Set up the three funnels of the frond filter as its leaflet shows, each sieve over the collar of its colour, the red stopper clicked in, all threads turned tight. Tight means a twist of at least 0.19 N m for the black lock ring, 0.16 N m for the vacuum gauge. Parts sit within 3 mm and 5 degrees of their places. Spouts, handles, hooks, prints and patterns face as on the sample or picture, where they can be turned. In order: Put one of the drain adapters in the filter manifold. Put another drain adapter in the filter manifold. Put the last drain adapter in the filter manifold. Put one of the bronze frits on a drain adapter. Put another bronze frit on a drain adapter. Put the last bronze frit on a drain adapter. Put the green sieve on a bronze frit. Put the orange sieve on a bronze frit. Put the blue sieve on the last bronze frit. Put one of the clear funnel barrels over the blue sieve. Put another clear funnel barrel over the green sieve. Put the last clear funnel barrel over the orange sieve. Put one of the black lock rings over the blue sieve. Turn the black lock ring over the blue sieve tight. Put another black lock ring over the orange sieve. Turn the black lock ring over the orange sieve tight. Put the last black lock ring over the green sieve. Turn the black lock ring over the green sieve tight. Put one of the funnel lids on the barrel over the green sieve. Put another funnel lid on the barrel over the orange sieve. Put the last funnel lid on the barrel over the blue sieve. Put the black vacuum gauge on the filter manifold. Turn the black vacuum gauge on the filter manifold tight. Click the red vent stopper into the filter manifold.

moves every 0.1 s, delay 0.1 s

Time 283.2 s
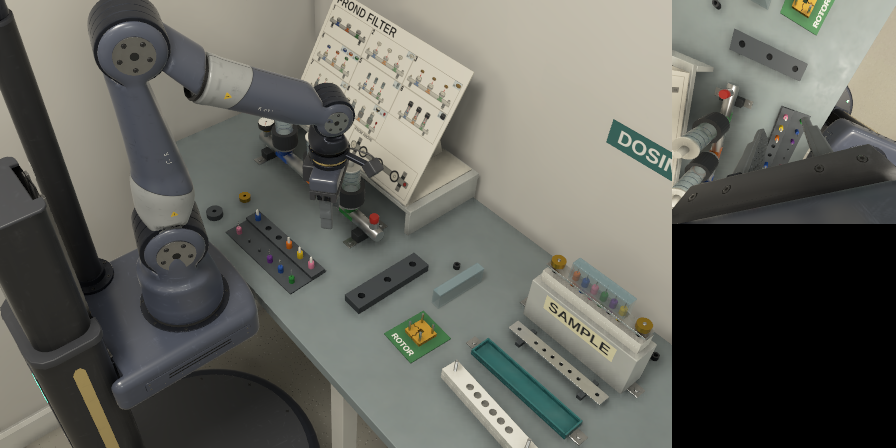C546 R494735484500600500477500403050e428630461

done
